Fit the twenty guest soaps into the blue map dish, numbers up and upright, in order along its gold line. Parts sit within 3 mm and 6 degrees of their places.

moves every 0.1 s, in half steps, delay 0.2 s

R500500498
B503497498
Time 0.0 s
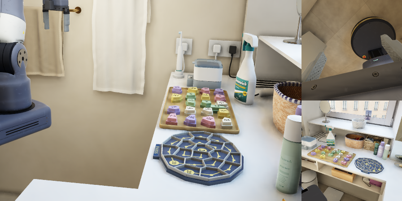C517 R402547641500600499584500446110e388471561

B510489492
B520478485
B529468479
R506500500 B535461475
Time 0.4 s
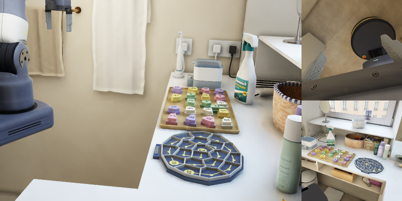C517 R413547642500600499582499443110e395471561

B538458472
B538457470
B537458471
R500498498 B532464475
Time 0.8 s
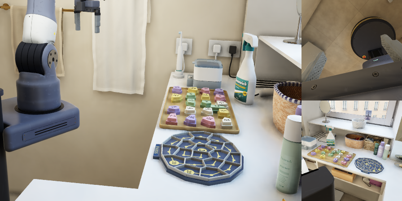C517 R443547642500600499578500437110e422471563

B526472481
B516482488
B507492495
hold
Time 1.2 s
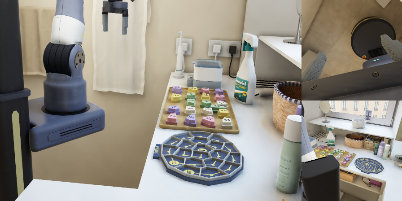C517 R468547640499600499574500432110e441471563

hold
hold
hold
hold
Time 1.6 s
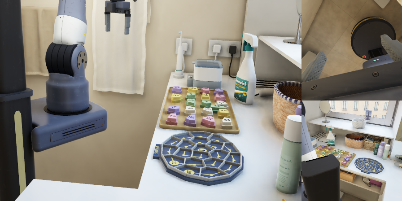C517 R467547640500600499574500432110e441471563

hold
R517502488500510500500
R537508475500522500500
R561514458500528500500
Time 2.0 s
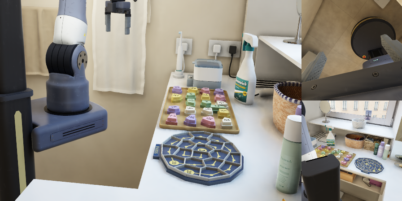C517 R470548639500600499570500429110e441471563

R580518446500532500500
R590518443502534500500
R589520441500534498500
R589520441500534498500
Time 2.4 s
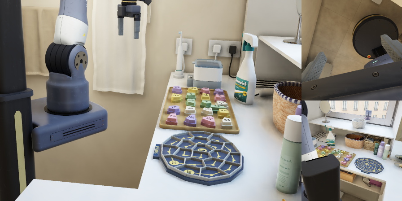C517 R487552628499600500551500414110e444470560

R589520441500534498500
R589520441500534498500
R589522441500534500500
R590520443500534500500
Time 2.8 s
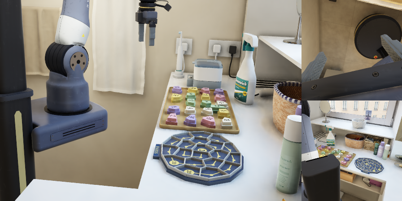C517 R503556617500600500531500405110e449471559

R590520443500534498500
R584520445500534498500
R575518451500532498500
R558512463500528498500
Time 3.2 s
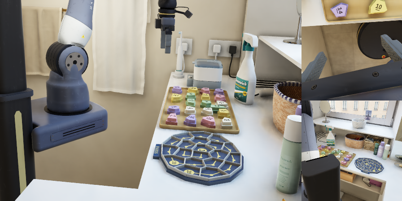C517 R522560605500600500505500400110e458473560

R537506475500522498500
R517504488
R503500496500502500500
hold
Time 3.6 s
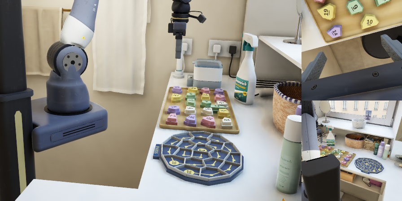C517 R532562599500600500489500401110e463474560

hold
hold
hold
hold
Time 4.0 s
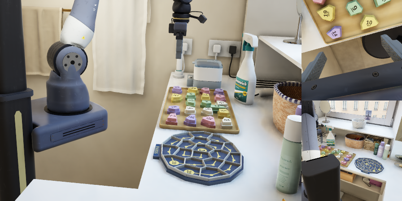C517 R531562599500600500489500401110e463475560

hold
hold
R502500480500506500500
R505504457500512500500
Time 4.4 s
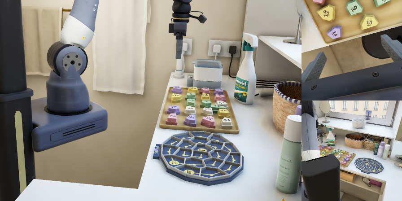C517 R531562599500600500489500401110e463475560

R510506430500514500500
R513510410500516500500
R516510399500518500500
R516510399498518500500
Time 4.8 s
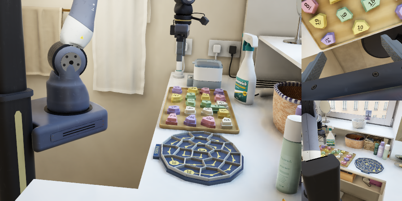C517 R534564586500600500479500402110e462473556

R514510398498518500500
R514512400500518500500
R514512404500518500500
R513510412498516500500
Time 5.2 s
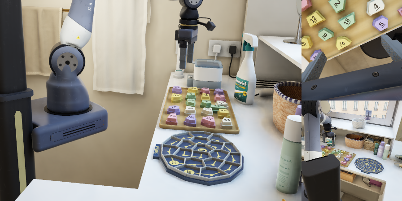C517 R537567562500600501464501407110e462473550

R510506434498514498500
R507504457498510498500
R502502480500506500500
R499500494500502500500
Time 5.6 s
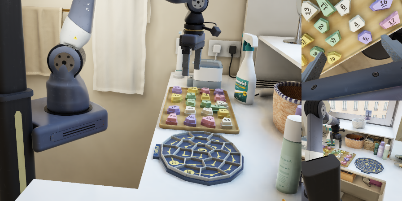C517 R539568549500600500456500410110e463473546

R500498500
hold
hold
hold
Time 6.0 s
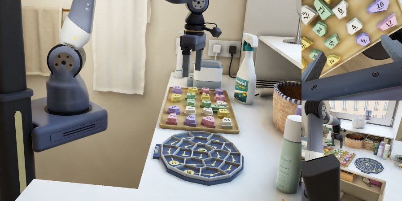C517 R539568549500600500456500410110e464473546

R510508515500498500460
R524520533500498500460
R541534555500496500460
R553544572500496500460
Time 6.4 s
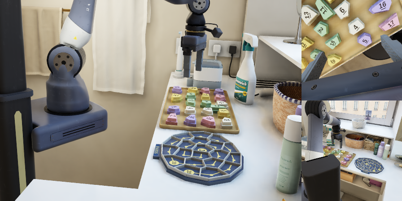C517 R542570552500600500456500410100e467474547

R558546580500496500460
R560548581500494500465
R558548580
R558548580502494498500
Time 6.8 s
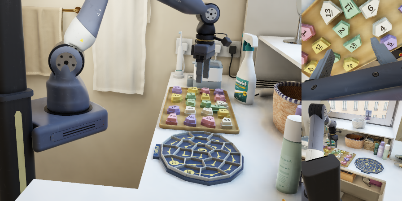C517 R554580569499600499460499408064e482482554

R558544576502494498500
R550540566
R537530552500496500500
R522518534
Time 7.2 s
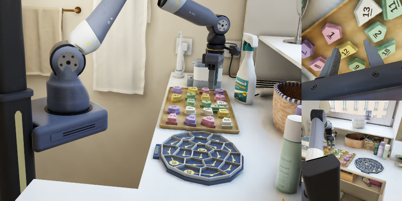C517 R567590585500600500463500407047e495494563

R512508515502498498500
hold
hold
hold
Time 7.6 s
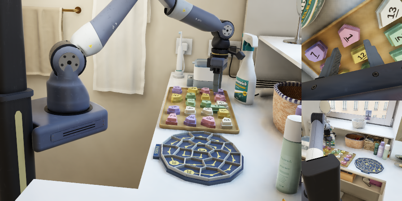C517 R570593590500600500465500406047e498498566

hold
R498516498
R500532498
R500536498
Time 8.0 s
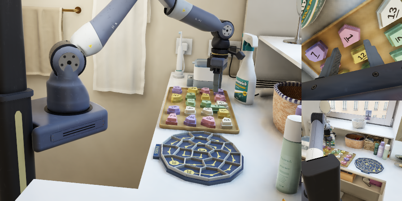C517 R570594590500600500465500406047e498498566

R498524500
R498514500
hold
hold
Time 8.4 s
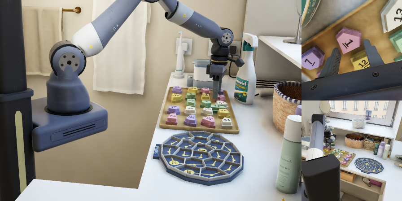C517 R570600590500600500465500406047e500500566

R498496498500500500485
hold
hold
hold
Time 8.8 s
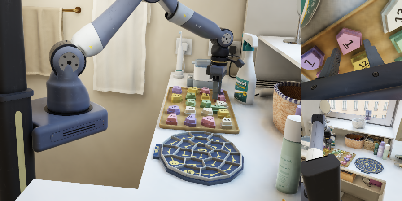C517 R570600590500600500465500406047e500500566

hold
hold
hold
hold
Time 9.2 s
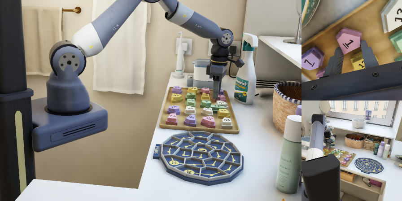C517 R570600590500600500465500406036e500500566

R500486500500500500495
R500474500
R498462498
R495458493
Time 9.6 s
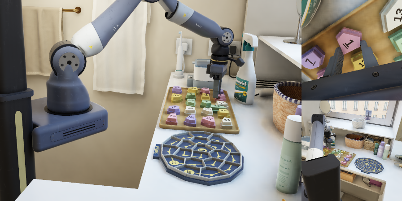C517 R570596590500600500465500406036e500499566

R492462469500490500500
R485468441500480500500
R478476416500472500500
R474482402500468500500
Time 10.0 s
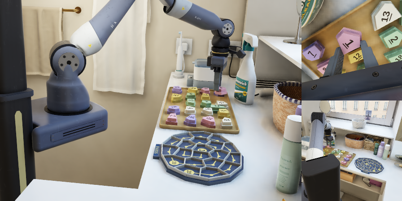C517 R569589583500600500472500404036e496494562

R473486396498466500500
R473490395498466500500
R473492395498466500500
R473494395500466500500
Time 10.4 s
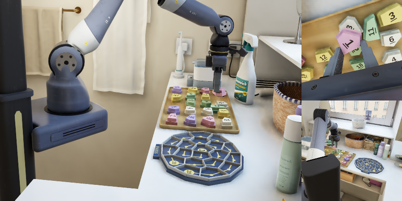C517 R563586559500600500499500400036e490488552

R471496395500466500500
R471498395498466500500
R473498395498466500500
R473500395498466500500
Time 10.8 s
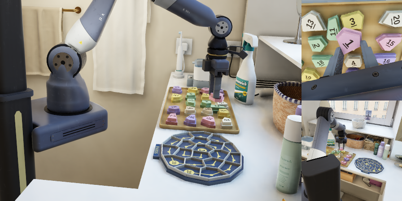C517 R557586536500600500525500403036e485484542

R473500396498466500500
R473500396498466500500
R473502396498466500500
R473504398500466500500
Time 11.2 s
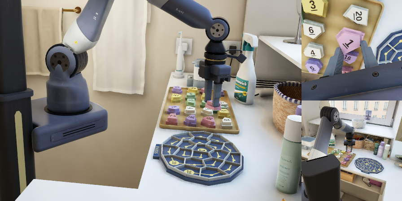C517 R551586513500600500549500413036e483483533

R473506396500466500500
R473506395498466500500
R473508396498466500500
R473510398498466500500
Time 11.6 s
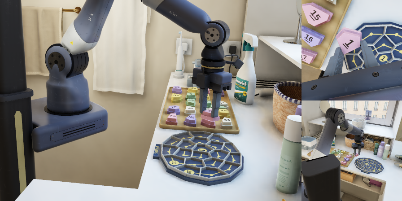C517 R546588490500600501569500428036e481485523

R474512404498466500500
R475514412498466500500
R482512436498470500500
R489510459498478500500
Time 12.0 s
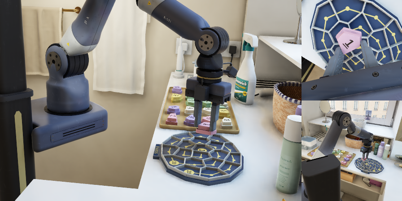C517 R540591470500600500585500447036e481488512

R496504480500488500500
hold
hold
hold
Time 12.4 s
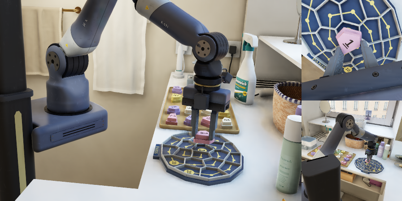C517 R540592466500600500589500454036e482490509

hold
hold
R499498504
hold
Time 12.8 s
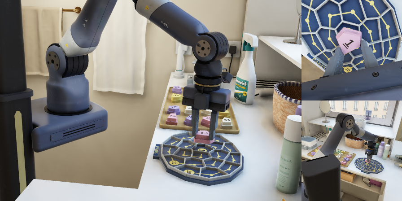C517 R540592466500600500589500454036e482490509

hold
hold
R499514506
R499526508
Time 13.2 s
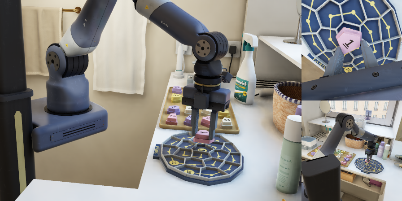C517 R540592466500600500589500454036e482490509

R499528506
R499522504
R498516502
R500510500
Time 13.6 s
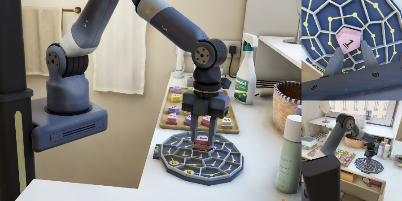C517 R540598468500600500589500454036e483492509

R498508502
R500504502500500500510
R498502502500500500507
hold
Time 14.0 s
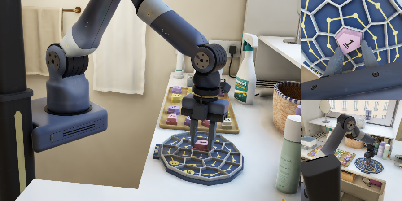C517 R540599468500600500589500454042e484492508

hold
R500498500
hold
hold
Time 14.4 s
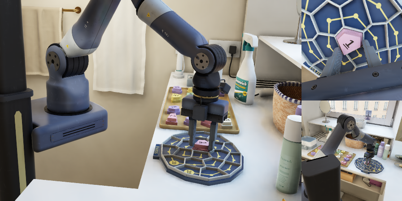C517 R540599467500600500589500454043e484492508

hold
hold
R498478502
R501458506500502500505
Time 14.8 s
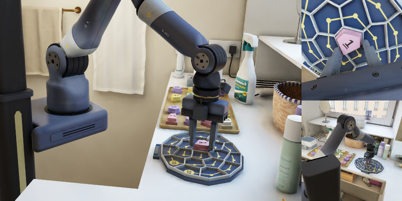C517 R540599467500600500589500454043e484493508

R506454530500508500500
R509464557500518500500
R512474583500526500500
R514480597500530500500
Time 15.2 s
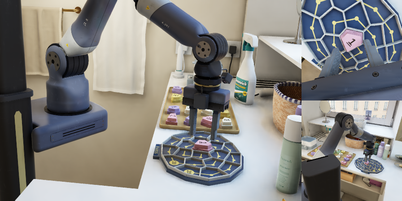C517 R541590476500600500584500446048e481488513

R517486605500530500500
R517490603500530500500
R519492604500530500500
R517494605502532500500
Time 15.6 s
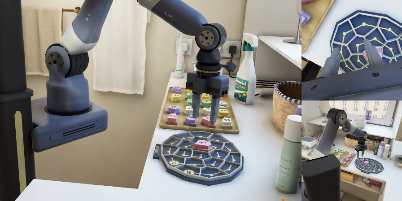C517 R545588498500600500570500428048e480483524

R517496603502532500500
R517498605502532500500
R517500605502530500500
R517502603502530498500
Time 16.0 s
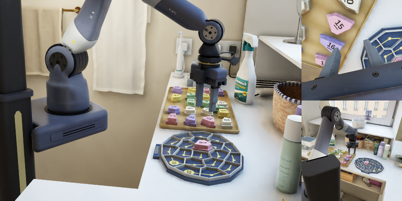C517 R548587518500600500553500415048e481482534

R517504605500532498500
R517504605500532500500
R519506604502530500500
R516510601502530500500
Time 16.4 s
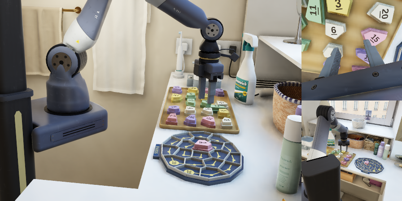C517 R552588543500600499529499404048e483482543

R516514597502532500500
R515514587502530500500
R510514563502526500500
R505512542502520500500
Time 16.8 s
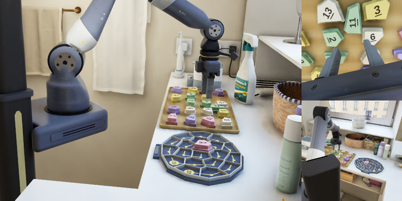C517 R556591563500600500507500400048e487485552

R502506518500510500500
hold
hold
hold
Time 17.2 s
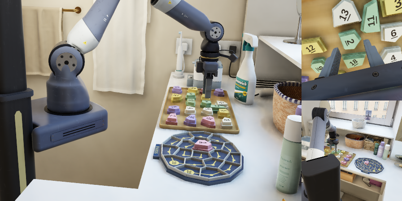C517 R556593567500600499501499400048e488487555

R498498500
hold
R498498498
hold
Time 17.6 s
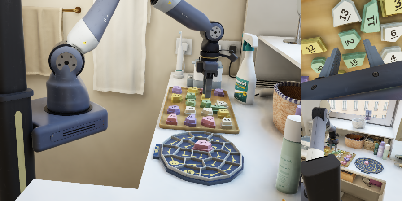C517 R556592567500600500501500400048e488487554

hold
hold
R500518498
R500536500
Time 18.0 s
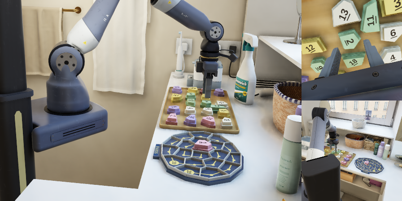C517 R556593567500600500501500400048e488486554

R498538500500502500500
R498526500
R498514498
hold
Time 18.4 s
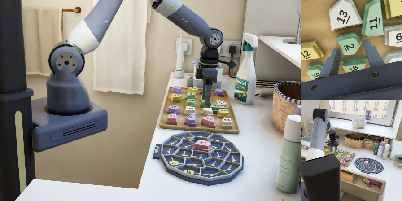C517 R556600567500600500500500400048e491489555

hold
R498498500500500500486
hold
hold
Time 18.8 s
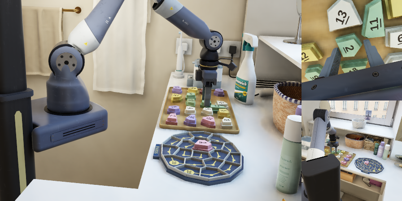C517 R556600567500600500500500400044e492489555

hold
hold
R500498500502500500495
hold
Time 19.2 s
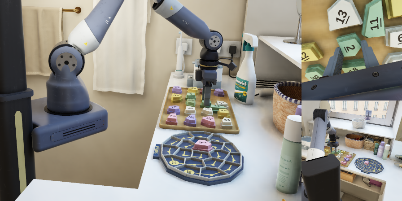C517 R556600567500600500500500400037e492489555

hold
hold
R498488498
R498474498
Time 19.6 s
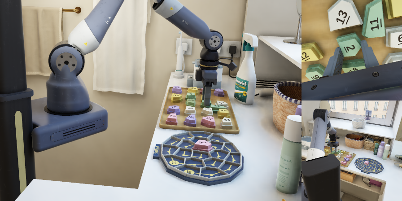C517 R556600567500600500500500400037e492489555

R500462500
R500456496500498500500
R495462472498488500500
R489468443500480500500
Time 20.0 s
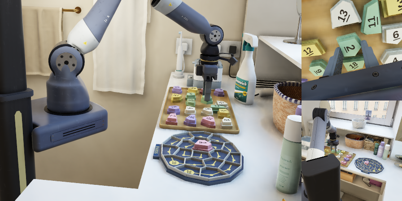C517 R556592566500600500501500400037e488487554

R486474419500472500500
R482480405500468500500
R482486399498464500500
R481490398498464500500
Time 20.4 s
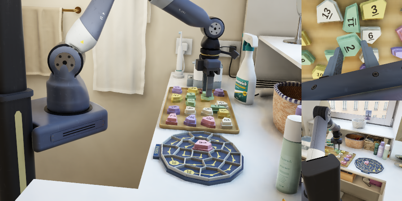C517 R554587551500600501520501402037e484483547

R483494397498464500500
R483496397500466500500
R482498399500466500500
R482498399498466500500
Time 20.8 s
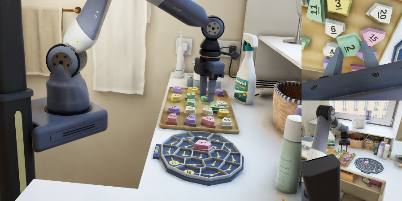C517 R550586528500600501545501411037e481481538

R482498399498464500500
R482500401498464500500
R481502398498464498500
R483504397498466498500
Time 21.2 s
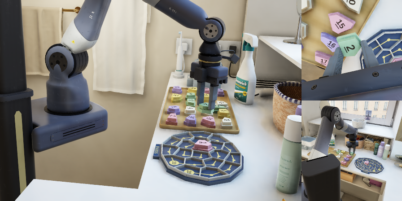C517 R546586504500600500569500428037e480482529

R481506398500466500500
R482506401498466500500
R482508399498464500500
R484510403498464500500
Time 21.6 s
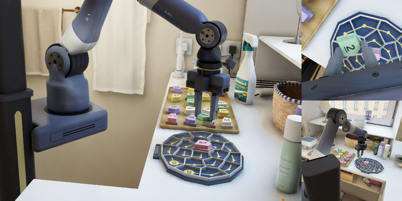C517 R543587484500600500584500445037e480485519

R485512407498466500500
R483514413500466500500
R488514437500470500500
R493510461498478500500
